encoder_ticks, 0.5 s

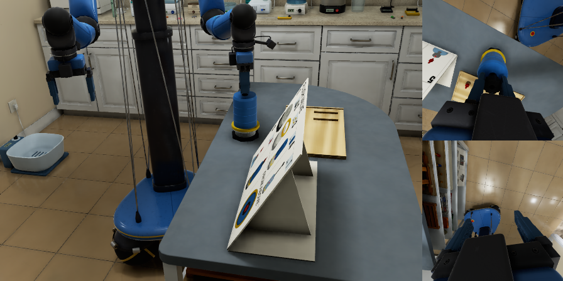R joints 4 20 95 0 -114 -4, 542 -246 214, 0 0 -100, 0 -100 0, 94. L joints 8 11 99 0 -110 -106, 496 275 176, 1 0 -100, -99 13 -1, 35. Torso joints 845. Base. Camera 1753 8 669, -88 10 -47, 14 99 -5
2090,2274,3124,2048,746,2006,94,2141,2178,3179,2046,792,843,35,845,0,0,2048

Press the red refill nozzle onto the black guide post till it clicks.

2090,2275,3121,2048,747,2006,94,2141,2181,3174,2046,787,840,50,845,0,0,2048
